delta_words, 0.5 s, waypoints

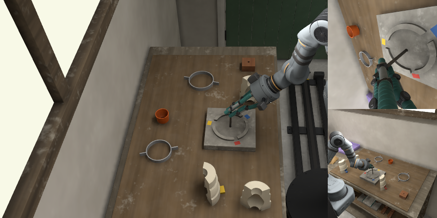R 114 1153 1001, -75 66 4, 60 66 46, 13. Base. Camera 1290, -9 74 67, 99 12 0

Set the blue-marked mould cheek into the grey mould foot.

R right 0 tipaway 0 open 33
